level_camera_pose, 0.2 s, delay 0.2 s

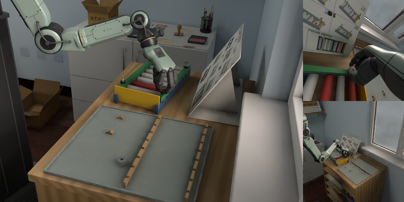R 68 582 1133, 0 100 0, 64 0 -76, 22, tips 13 34 147, 32 76 150, 8 75 149, -13 52 67. Base. Camera 668, 2 49 87, 100 -4 0
R517646533500600500564500424022t500500500i500500500m500500500r500500500 B500500500

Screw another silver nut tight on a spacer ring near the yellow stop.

R517645534500600500565500424031t501495500i500504500m500505500r500499500
